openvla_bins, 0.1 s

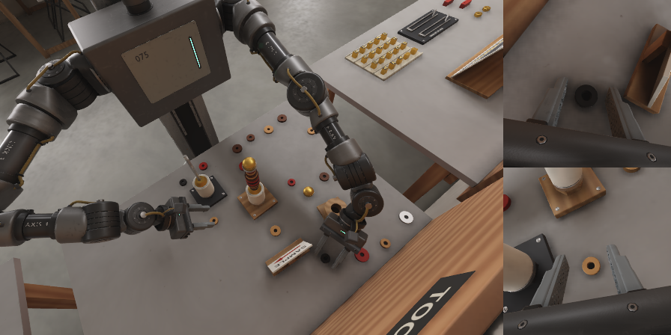R -136 152 743, 73 11 67, 35 78 -51, 47. L 214 257 685, -37 86 36, -77 -50 40, 47. Base. Camera 756, -11 -51 -85

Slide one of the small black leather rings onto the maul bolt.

128 128 128 128 128 128 108 128 128 128 128 128 128 15 128 128 128
